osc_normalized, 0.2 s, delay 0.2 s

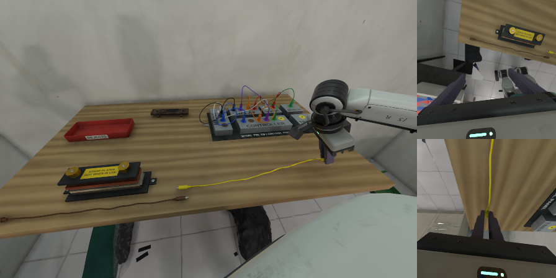R 241 -545 65, -18 -47 -87, 89 -45 6, 12. L 411 326 287, 0 0 -100, 0 -100 0, 128. Base. Head -29 42. Camera 144 -40 440, 66 -36 -66, -48 -88 0

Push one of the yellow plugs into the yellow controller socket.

[0.113, -0.056, 0.078, 0.121, -0.154, -0.100, 0.99, 0.000, 0.000, 0.000, 0.000, 0.000, 0.000, -1.00, 0.000, 0.000, 0.000, 0.000, 0.000]
